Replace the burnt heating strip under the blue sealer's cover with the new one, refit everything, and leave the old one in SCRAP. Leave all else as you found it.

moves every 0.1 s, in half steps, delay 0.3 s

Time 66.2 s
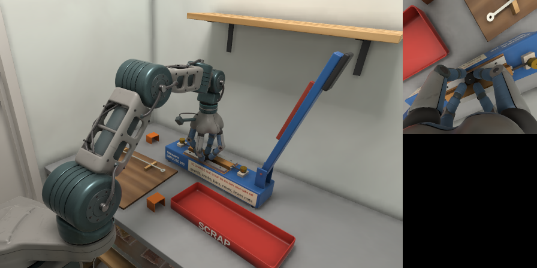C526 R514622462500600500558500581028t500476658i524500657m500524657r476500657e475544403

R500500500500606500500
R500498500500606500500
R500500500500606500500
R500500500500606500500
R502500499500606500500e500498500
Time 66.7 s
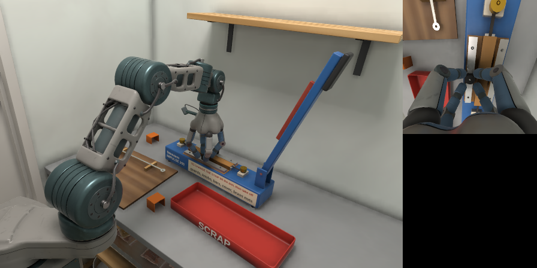C526 R514622462500600500600500496028t500476658i524500657m500524657r476500657e475543404

R500500500499606498500
R500500500499608498500
R498500501500608500500
R500500500500606500500
R502500499500606500500e499498498
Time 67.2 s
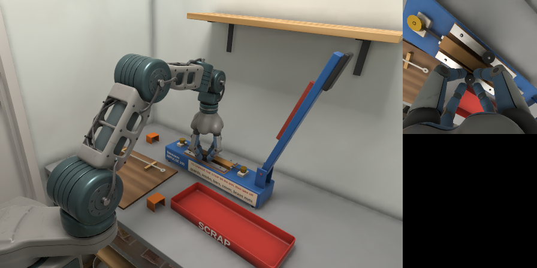C526 R514622462500600499551500414028t500476658i524500657m500524657r476500657e474542405

R500500500500582500500
R499500498500540500500
hold
hold
hold
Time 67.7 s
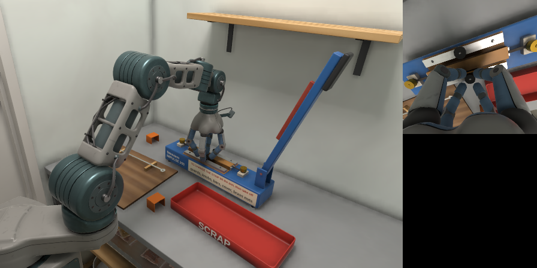C526 R514622462499600500468500405028t500476658i524500657m500524657r476500657e473541405

Rt500512500i488500500m500488500r512500500
hold
Rt500503498i496500498m500496498r504500498
Rt500503496i494500495m500494495r505500496
R500502500t500504496
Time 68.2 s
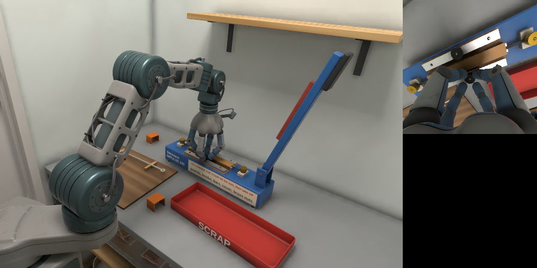C526 R514622462500600500467500406017t500482659i519500659m500518659r482500658e473541405

Rm500495497
R500500500500476500500t500503499i496500498
R500502500500434500500
R500502500500404500500t500502499i497500499m500497499r504500498
R500502500500394500500t500503499i496500499m500496499r504500498
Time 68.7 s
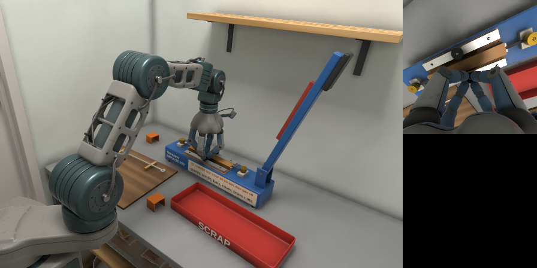C526 R514622462500600500473500404011t500485656i515500655m500514655r485500655e473541405

R500504500500394500500t500503499i495500498m500495498r505500498
R500504500500392500500t500503498i494500497m500494497r505500497
R500504500500392500500t500504498i493500496m500493496r507500496e506510494
R500504500500392500500i492500496m500492496r508500496
R500504500500392500500t500504498i491500495m500491495r509500495
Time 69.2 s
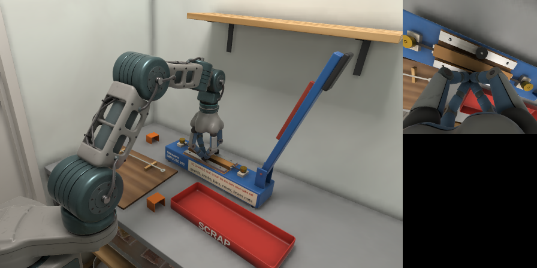C526 R514622462500600500562500421007t500487655i513500654m500513655r487500654e474542404

R500504500498392501500t500505498i490500495m500490495r510500495
R500504500498392501500t500506497i488500494m500489494r511500494
R500504500498392501500t500507497i487500493m500487493r512500493
R498504501500392500500t500507496i486500492m500486492r513500492e505512497
R498504501500392500500t500508495i485500491m500485491r514500491
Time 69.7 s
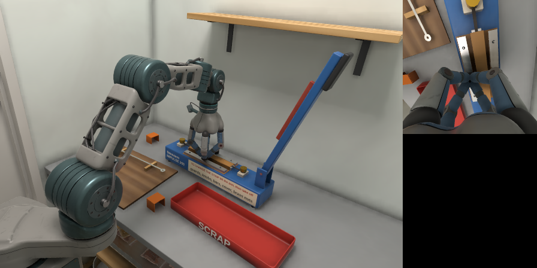C526 R514622462500600500600500508007t500487655i513500654m500513655r487500654e474543404

R498504501500392500500t500509495i484500491m500484491r516500491
R498504501498392501500i483500490m500483490r517500490
R498504501498390501500t500510494i482500489m500482489r518500489
R498504501498390501500t500511494i481500488m500481488r519500488
R498504501498392501500e502510499
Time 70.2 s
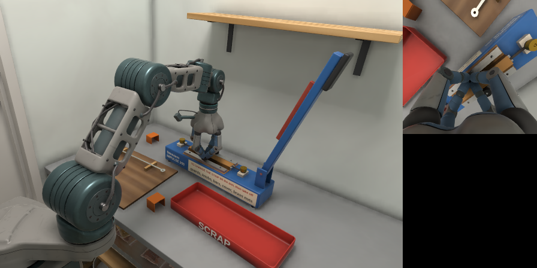C526 R514622462500600500548500588006t500487654i513500654m500513655r487500654e475545403

R498504501500392500500t500512493i479500487m500479487r521500487
R498504501500392500500t500513492i478500486m500478486r522500486
R498504501500392500500
R498504501498392501500
R498504501500392500500e502512496
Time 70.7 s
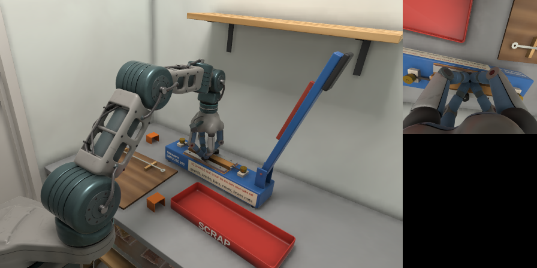C526 R514622462500600500452500588006t500487654i513500654m500513655r487500654e476546402

R498504501500392500500
R498504501500392500500
R498504501500416500500
R497504499500458500500
hold
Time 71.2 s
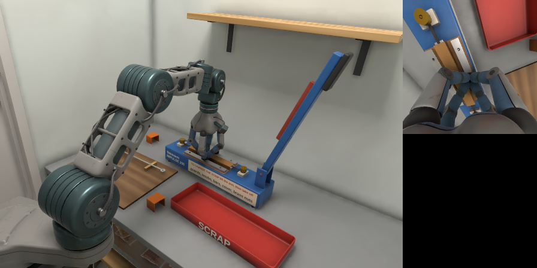C526 R514622462500600500400500508006t500487654i513500654m500513655r487500654e476548402

hold
R498504501500498500500r521500486
Rt500507495i485500491m500485491r514500491
Rt500497500i499500499m500499499r500500499
Rt500490503i509500503m500509503r490500503
Rt500489504i511500503m500512503r488500503
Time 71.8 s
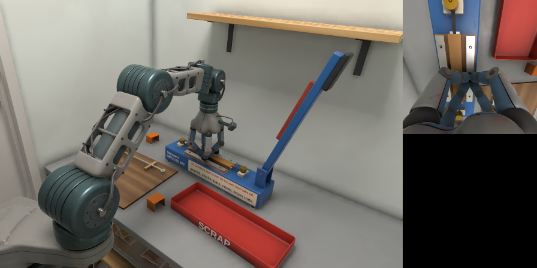C526 R514622462500600500401500490006t500487654i513500654m500513655r487500654e476548402

Ri513500504m500513504r488500504
R500502500i510500503m500507502r495500502
Ri503500501m500501500
R500498500500508500500i499500500r501500500
R500498500500544500500
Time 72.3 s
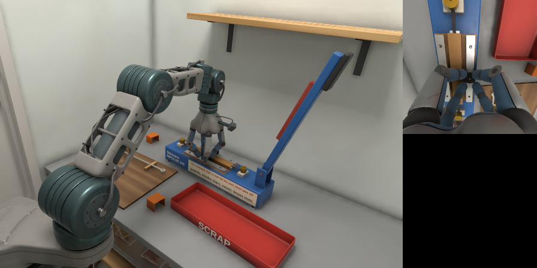C526 R514622462500600500401500489028t500476658i524500657m500524658r476500657e476548402

R500500500500584500500
R500500500500602500500
R500500500500606500500e500500500
R500500500500606500500
R500500500500606500500
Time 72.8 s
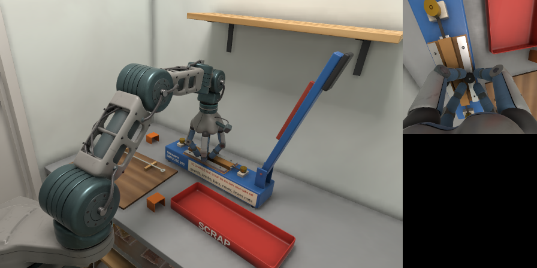C526 R514622462500600500405500531029t500476658i524500658m500524657r476500658e476547402

R500500500498606501500
R500500500498606501500
R502500499500606500500e500498500
R500500500500606500500
R500500500500608500500
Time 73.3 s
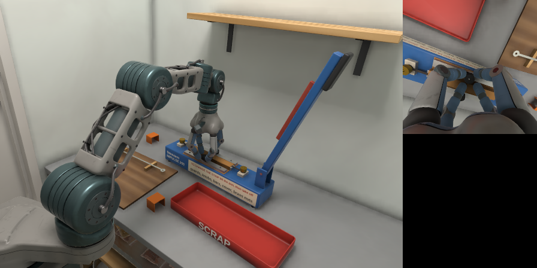C526 R514622462500600500473500596029t500476658i524500658m500524657r476500658e475545403

R500500500500608500500
R500500500500606500500e500498500
R500500500500606500500
R500500500500606500500
R500500500500606500500
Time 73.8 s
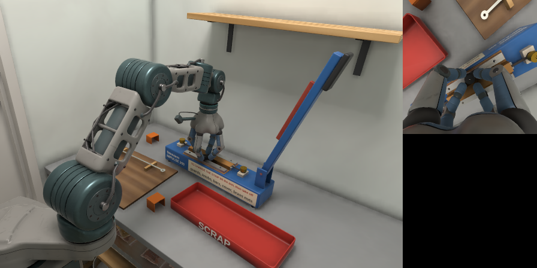C526 R514622462500600500566500575029t500476658i524500658m500524657r476500658e475544403

R500500500500606500500
R500500500500606500500e500500500
R500500500500606500500
R499500498500606500500
R500498500500606500500
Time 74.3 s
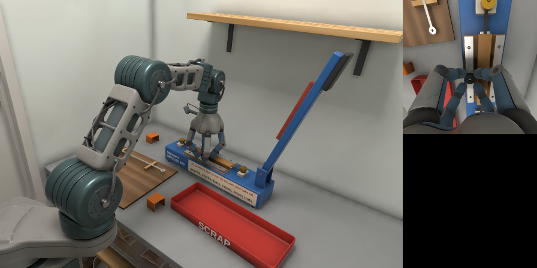C526 R514622462500600500599500486029t500476658i524500658m500524657r476500658e475543404

R500500500499606498500
R500500500499606498500
R498500501500606500500e498498501
R500500500500608500500
R500500500500600500500
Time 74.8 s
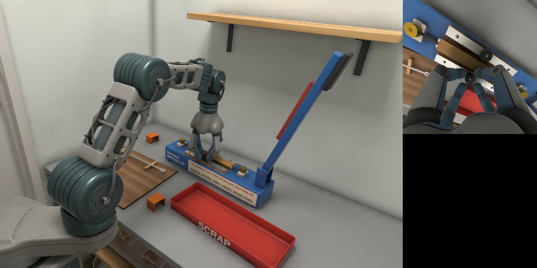C526 R514622462500600500542500409029t500476658i524500658m500524657r476500658e473541405

R498500501500562500500
R500500500500522500500
hold
hold
Rt500507500i493500500m500494500r507500500
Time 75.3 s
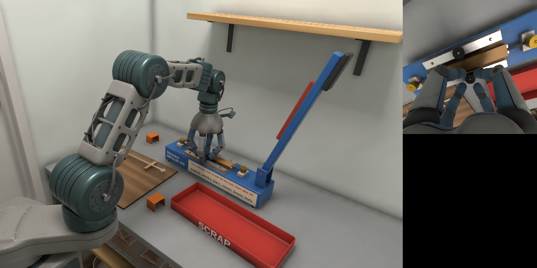C526 R514622462500600500467500406029t500476658i524500658m500524657r476500658e473541405

Rt500512500i488500500m500488500r512500500
Rt500505499i496500499m500496500r504500499
Rt500505496i490500494m500492495r509500494
Rt500504496i492500494m500494495r508500494
Ri493500496r506500496
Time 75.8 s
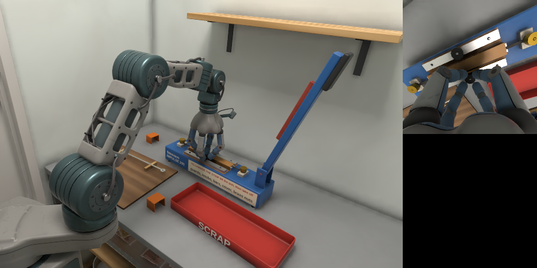C526 R514622462500600500467500406018t500482659i519500659m500519658r482500659e473541405

R500500500500494500500t500502499m500497498r503500499
R500502500500456500500t500502499i496500499m500497499r503500499
R500502500500416500500i496500499m500497499r504500499
R499502498500396500500t500502499i496500498m500496499r504500498
R499502498500392500500t500503499i495500498m500496498r505500498e506508494
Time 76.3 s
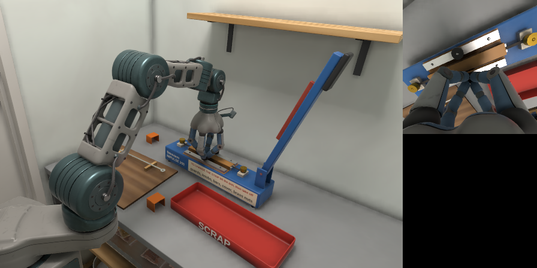C526 R514622462500600500472500404010t500485655i513500654m500514654r487500654e473541405

R500504500500392500500i494500497m500495498r506500497
R500504500500392500500t500503498i493500496m500494496r507500496
R500504500498392501500t500504498i492500495m500492496r509500495
R500504500498392501500i490500495m500491495r510500495
R500502500500392500500t500504498i489500494m500490495r511500494e506512494
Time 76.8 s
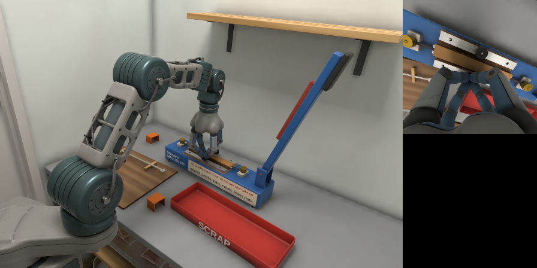C526 R514622462500600500562500421006t500487654i512500654m500513654r488500654e474542404

R500502500501392502500t500505497i488500493m500489494r512500493
R500504500501392502500t500506497i487500493m500488493r513500493
R500504500500394500500i486500492m500487493r514500492
R500504500500394500500t500507496i485500491m500486492r515500491
R500504500498392501500t500508495i484500490m500485491r516500490
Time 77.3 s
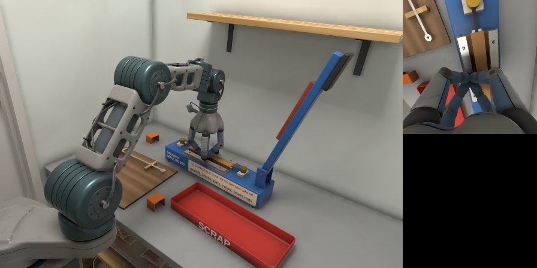C526 R514622462500600500600500509005t500488654i512500654m500513654r488500654e475544403

R498504501498392501500i483500489m500484490r517500489
R498504501500392500500t500509495i482500489m500483490r518500489
R498504501500392500500t500510494i481500488m500482489r519500488e502512496
R498504501500392500500t500511494i480500487m500481488r520500487
R498504501498394501500t500511493i479500486m500480487r521500486
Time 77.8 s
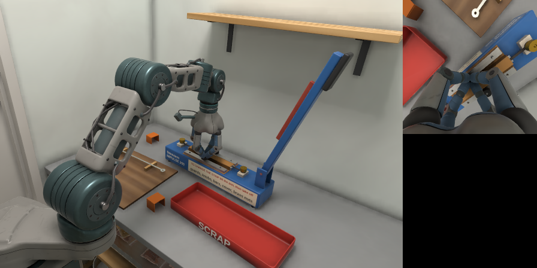C526 R514622462500600500547500588005t500488654i512500654m500513654r488500654e475544403

R498504501498394501500
R498504501500392500500
R498504501500392500500
R498504501500392500500
R498504501500392500500e503510498
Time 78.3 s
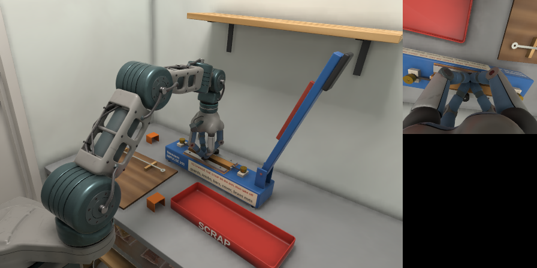C526 R515621462500600500452500588005t500488654i512500654m500513654r488500654e476546402

R498504501500392500500
R497504499500400500500
R498504501500438500500
R498504501500476500500
hold
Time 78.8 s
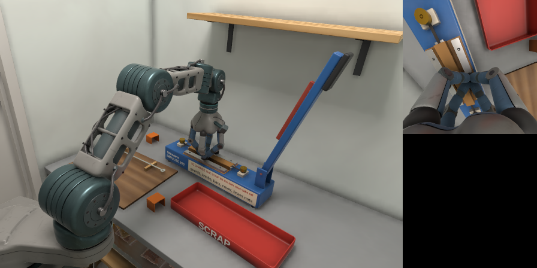C526 R514621462500600500400500508005t500488654i512500654m500513654r488500654e476548402

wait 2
Rt500506496i486500491m500487492r514500491
Rt500496501i501500499m500501499r499500499
Rt500488503i511500503m500511503r489500503
Rt500488504i513500504m500513504r487500504
Rt500491503i514500504r486500504
R500502500500504500500i510500503m500505502r493500502
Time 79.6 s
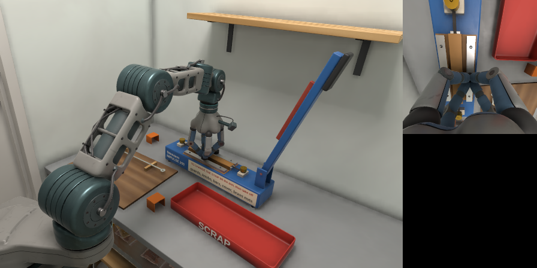C526 R514622462500600500401500489007t500486654i513500654m500513653r488500654e476548402

R502500499500516500500t500499500i503500500r498500500
R500500500500532500500i499500500r501500500
R500500500500556500500
R500500500500574500500i498500500m500499500
R500500500500586500500e500502500
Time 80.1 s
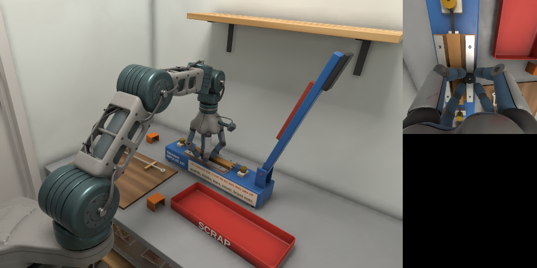C526 R514622462500600500400500497031t500475657i527500658m500525658r474500658e476547402

R500502500500592500500
R499502498498594501500
R500500500498594501500
R501500502500592500500
R500502500500584500500
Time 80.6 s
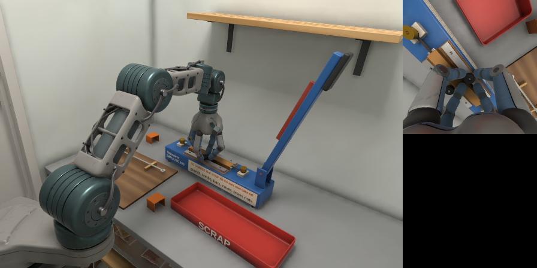C526 R514622462500600500424500566030t500475657i525500657m500524658r475500658e476547402

R499506498500562500500e502502499
R500508500500540500500
R501508497500520500500m500501500
hold
hold
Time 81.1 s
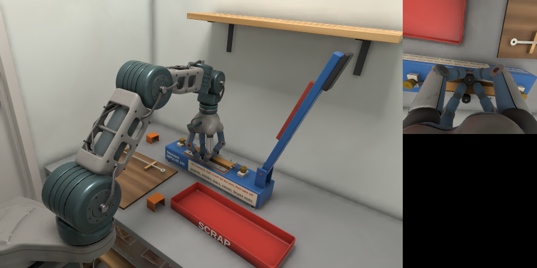C526 R514623462500600500486500599029t500475657i525500657m500524658r476500657e476546402

R501506497498500501500t500505500i494500500m500495500r505500500
Rt500511500i488500500m500489500r511500500
Rt500511500i489500500r511500500
Rt500501498i497500497m500497498r503500498
Rt500503496i492500494m500493494r507500494
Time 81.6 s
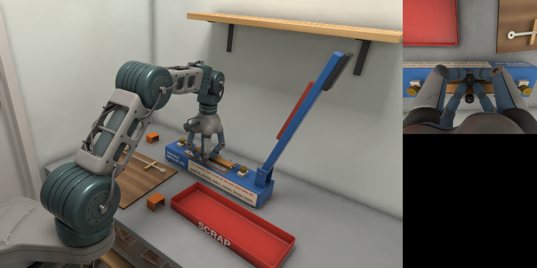C526 R514623462500600501492499600020t500480658i520500658m500519657r480500657e475546402

Rt500506495i490500493m500490493r510500493
R500504500t500506497
Rm500491496r509500496
R500500500t500505498i491500496
R500492500
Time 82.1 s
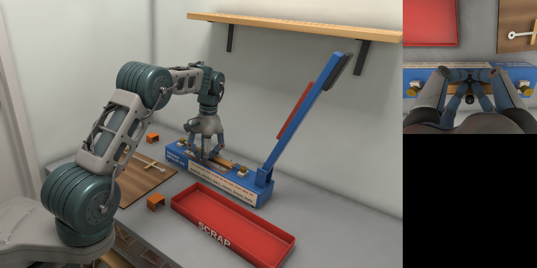C526 R514623462500600500492500600018t500481656i519500657m500518656r481500656e476546403

R500482500
R500474500
R500474500
hold
R500496500
hold
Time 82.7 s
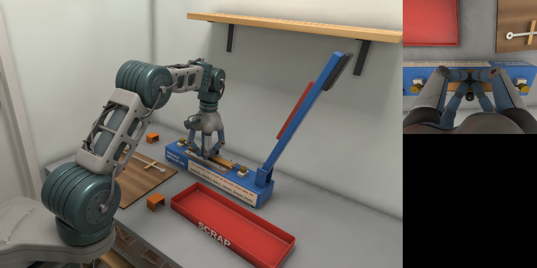C526 R514619462500600500492500600018t500481656i519500657m500518656r481500656e475545402

hold
R494486494
R486480487
R465504471
R447538454
R436552444
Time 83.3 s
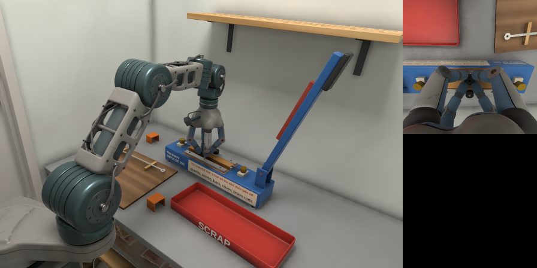C526 R514616461500600500492500600018t500481656i519500657m500518656r481500656e474543401

R433556444
R434558445
R434558445e473492456
R441554448
R450550457
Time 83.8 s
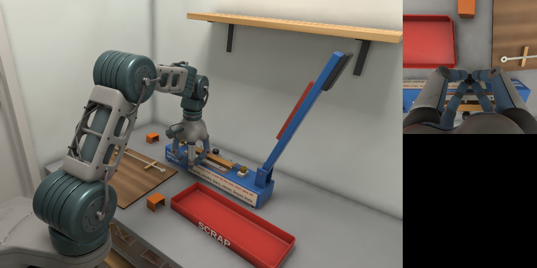C526 R498628449500600500492500600018t500481656i519500657m500518656r481500656e466537388

R470542476
R487532489
hold
R500504500
hold
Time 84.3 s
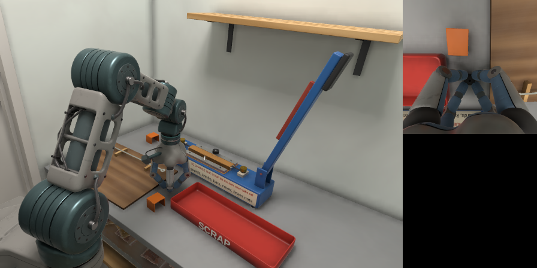C526 R486641438500600500492500600018t500481656i519500657m500518656r481500656e462537383

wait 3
Rt500503499i495500498m500496498r505500498
Rt500501500i499500500m500501500r499500500
Rt500498500i502500500m500502500r498500500
Rt500497500i503500500m500503500r497500500
hold
Ri503500500
Rt500498500m500502500r498500500
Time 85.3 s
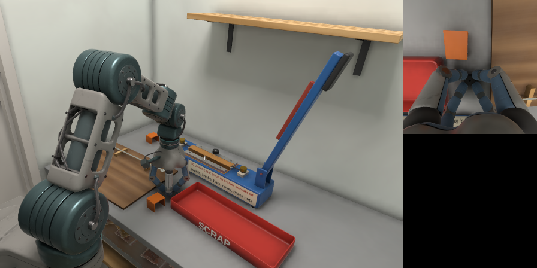C526 R486642438500600500492500600022t500479657i520500657m500521657r479500657e462537383

Ri502500500
Rm500502501r498500501
Rt500499501m500502501
R500490500i501500501
R500474500i501500500
R506458506500516500500i501500500
R519448517500542500500
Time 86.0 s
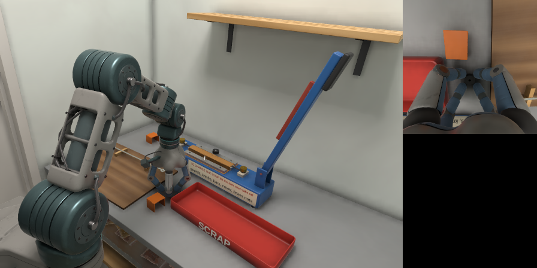C526 R486642438500600500492500600030t500475657i524500657m500524657r475500657e462537383

R530448529500570500500
R540460537500590500500
R543468540500600500500
R544470542500602500500
R544470542500604500500e522518536
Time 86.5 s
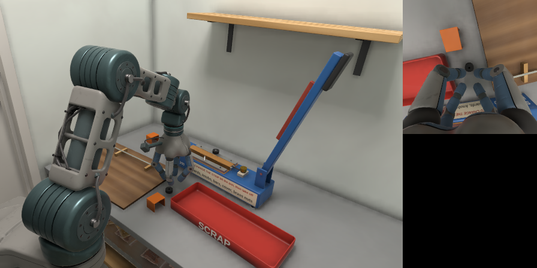C526 R491630443500600500529500596030t500475658i525500657m500525657r475500658e463536384

R544470542500604500500
R544472542500604500500
R544478544499602498500
R544484542499602498500
R544488542502604499500
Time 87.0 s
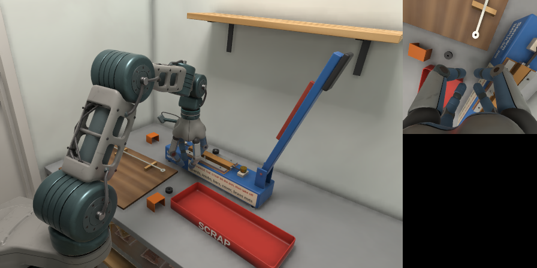C526 R503622454500600500595500531030t500475658i525500657m500525657r475500658e469539394

R544492542502604499500e525524543
R544496542499604498500e523530549
R544498542499602498500e521530550
R543498543502600499500e523530549
R536498535502588499500e519526542
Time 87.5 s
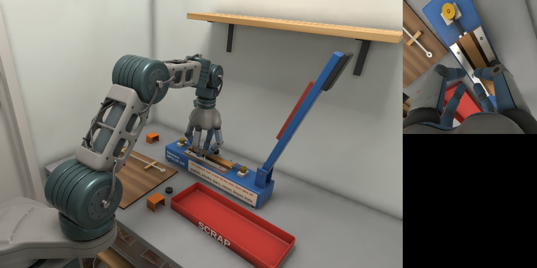C526 R515618465500600500579500439030t500475658i525500657m500525657r475500658e476546407

R528500525499566498500e511524535
R516498516499540498500
R506500506502516499500
hold
hold
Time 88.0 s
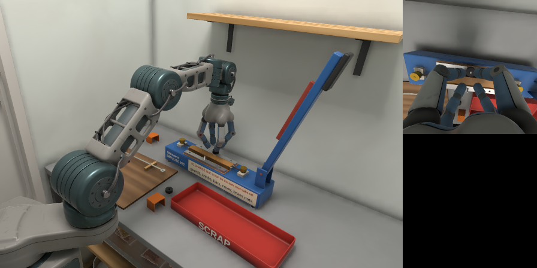C526 R524618474500600499515499401030t500475658i525500657m500525657r475500658e480552418

hold
R501500502500516500500t500501500i498500500m500499500r501500500
R500498500500536500500
R500498500500554500500r501500500
R498500501500562500500
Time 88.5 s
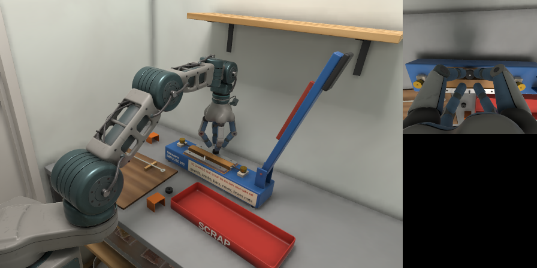C526 R525618474500600500510500400030t500475658i525500657m500525657r475500658e480552417

R500508500500548500500
R500516500500526500500
R500522500
R499524498
R500514500500500500500
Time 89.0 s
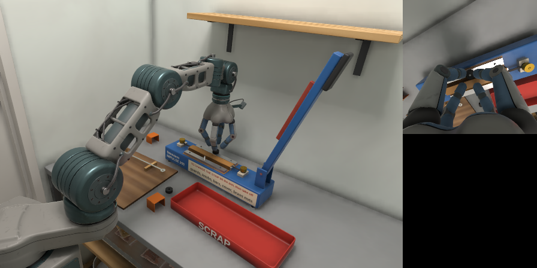C526 R525619474500600500466500406029t500476658i523500657m500524657r476500658e480551418

hold
R500500500
hold
Rt500507500i494500500m500494500r506500500
Rt500506500i495500500m500495500r505500500
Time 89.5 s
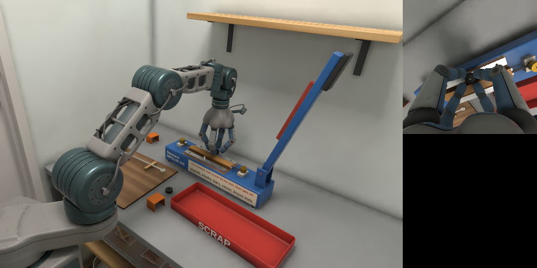C526 R525622474500600500464500407029t500476658i523500657m500524657r476500658e480551418

Rt500512494i483500492m500482492r518500491
Rt500522486i467500479m500467479r533500478
Rt500516491i476500486m500477486r524500486
Rt500511494i481500488m500482489r519500489
R500502500500498500500t500512494i480500488m500481488r520500488
R500502500500482500500t500512493i479500487m500480487r521500487
